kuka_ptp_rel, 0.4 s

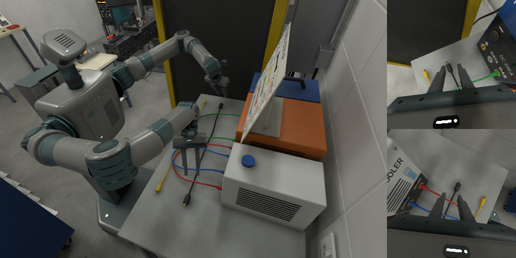R joints 109 12 -106 102 -85 98 -23, 578 -73 124, 16 -40 -90, -94 -34 -1, 37. L joints 111 65 -109 115 75 -101 122, 556 497 125, 13 44 -89, 96 -27 1, 37. Torso joints 642. Base. Camera 780 -476 820, -29 65 -71, 93 35 -6

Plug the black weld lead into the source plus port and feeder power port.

R: PTP_REL {A1 -2.01, A2 3.84, A3 -3.50, A4 -0.34, A5 0.76, A6 0.47, A7 7.90}
L: PTP_REL {A1 -3.71, A2 -1.26, A3 -0.55, A4 -4.25, A5 1.12, A6 -1.64, A7 10.53}
